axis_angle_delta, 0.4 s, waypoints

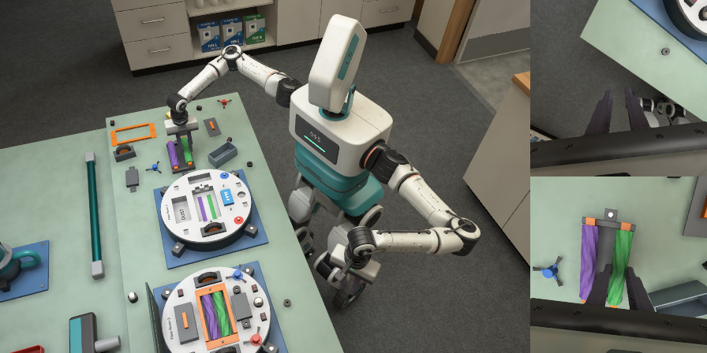R 368 -532 47, 0 0 -100, -92 40 0, 29. L 382 399 208, 0 0 -100, 32 -95 0, 25. Base. Camera 948 705 1440, -41 -50 -77, -77 64 -1

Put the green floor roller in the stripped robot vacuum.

right position: 0.0 0.0 4.7; rotation: 0.17 0.54 -0.83 0.7; gripper: 1.9
left position: 0.0 0.0 0.0; rotation: -0.32 0.38 -0.86 0.5
base: 0.0 0.0 0.0
